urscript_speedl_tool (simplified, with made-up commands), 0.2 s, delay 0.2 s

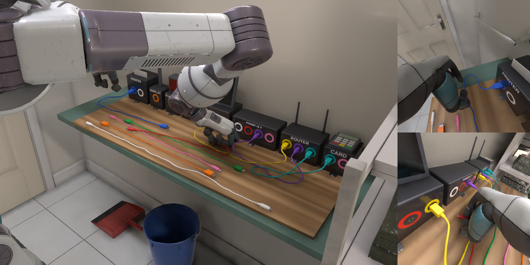R 85 722 1130, 10 97 23, 95 -2 -32, 0, tips 25 45 130, 28 71 132, 9 53 89. L -378 621 1416, 13 96 24, 84 2 -54, 13, tips 24 -35 133, 26 -82 135, 9 -54 93. Base. Camera 730, 0 51 86, 100 0 0

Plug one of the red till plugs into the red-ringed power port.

right: speedl(in_tool([0.000, 0.000, 0.000, 0.00, 0.00, 0.00]), a=5)
right: rq_move(255)
right: set_thumb([-0.004, -0.032, 0.023])
right: set_index([-0.005, 0.025, 0.020])
right: set_middle([0.000, 0.001, -0.013])
left: speedl(in_tool([0.000, 0.000, 0.000, 0.00, 0.00, 0.00]), a=5)
left: rq_move(226)
left: set_thumb([0.000, 0.000, 0.000])
left: set_index([0.000, 0.000, 0.000])
left: set_middle([0.000, 0.000, 0.000])
set_base([0.000, 0.000, 0.00])
